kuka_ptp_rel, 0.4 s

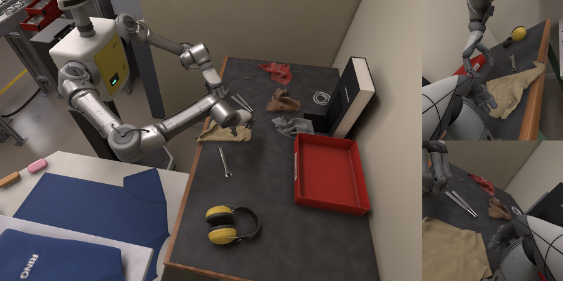R joints 71 53 -62 89 92 -50 -9, 757 -149 1003, 5 9 -99, 55 83 10, 51, tips 13 17 134, 25 84 136, 7 85 135, -11 85 131. L joints 44 33 -39 125 42 -79 29, 602 27 995, 13 -13 -98, -69 69 -19, 52, tips 13 -17 134, 25 -85 135, 6 -85 135, -11 -86 131. Torso joints 717. Base. Camera 789 -873 1820, -14 61 -78, 98 21 -1

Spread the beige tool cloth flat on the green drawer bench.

R: PTP_REL {A1 0.80, A2 -0.26, A3 -0.55, A4 -0.13, A5 -0.65, A6 -1.03, A7 1.24}
R: GRIP(51.1)
L: PTP_REL {A1 0.36, A2 0.21, A3 0.16, A4 0.14, A5 0.29, A6 -1.03, A7 0.73}
L: GRIP(51.6)
